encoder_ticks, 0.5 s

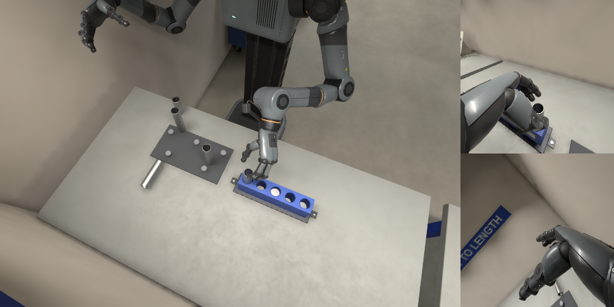R joints 2 31 40 124 -105 67 -116, 499 -303 416, 52 84 -13, 85 -53 -5, 96, tips 17 -13 122, 29 106 123, 6 107 125, -18 107 121. L joints 14 35 -25 121 -1 -80 100, 607 209 174, 49 -36 -80, -65 -75 -6, 46, tips 17 -15 123, 26 -78 125, 6 -78 124, -13 -40 66. Torso joints 729. Base. Camera 885 301 906, -37 -21 -91, -45 89 -2
2076,2404,2506,3458,857,2809,732,96,17,-13,122,29,106,123,6,107,125,-18,107,121,2207,2447,1768,3424,2036,1142,3182,46,17,-15,123,26,-78,125,6,-78,124,-13,-40,66,729,0,0,2048

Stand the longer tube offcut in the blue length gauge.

2075,2403,2507,3461,857,2809,732,96,17,-13,122,29,106,124,6,107,125,-18,107,121,2274,2395,1714,3422,2093,1163,3151,54,17,-12,123,26,-82,125,6,-82,124,-13,-40,66,730,0,0,2048
